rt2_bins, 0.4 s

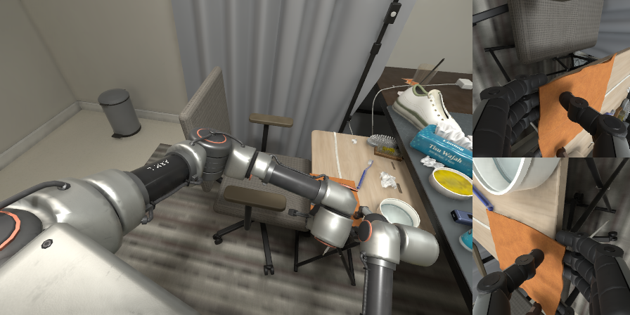R 622 -142 659, 59 26 -77, -70 -31 -64, 14, tips 0 -18 145, 23 15 147, 0 13 147, -23 13 147. L 592 -19 659, 64 9 -77, 76 10 64, 15, tips 0 19 145, 23 -14 146, 0 -14 147, -23 -16 146. Base. Head 28 45. Camera 122 38 1313, 63 33 -71, 47 -88 0

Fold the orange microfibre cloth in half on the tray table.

0 126 128 130 128 128 128 255 128 132 128 128 128 129 128 124 128 128 124 128 125 127 131 128 128 128 251 128 125 128 128 132 128 128 132 128 128 132 128 128 128 128 128 128
